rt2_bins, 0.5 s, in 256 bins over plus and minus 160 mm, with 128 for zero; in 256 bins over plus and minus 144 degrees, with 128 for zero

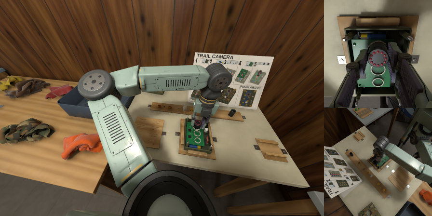R 573 -115 66, 0 0 -100, -3 -100 0, 34. Base. Camera 236 12 490, 69 10 -71, 15 -99 0

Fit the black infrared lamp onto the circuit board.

0 128 128 128 128 128 128 150 128 128 128
